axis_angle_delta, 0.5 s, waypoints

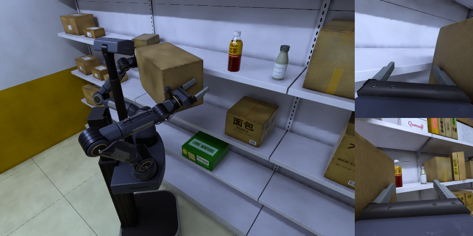R 384 -117 1448, 86 35 38, 37 -93 1, 104. L 177 398 1430, 93 37 1, 37 -93 -1, 104. Camera 230 -1009 1880, 4 83 -56, 100 -8 -5

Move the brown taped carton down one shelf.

right position: -0.5 1.1 -5.2; rotation: 0.90 0.43 -0.01 0.6; gripper: 11.0
left position: 0.4 -1.1 -5.1; rotation: -0.93 0.36 -0.07 0.4; gripper: 11.0
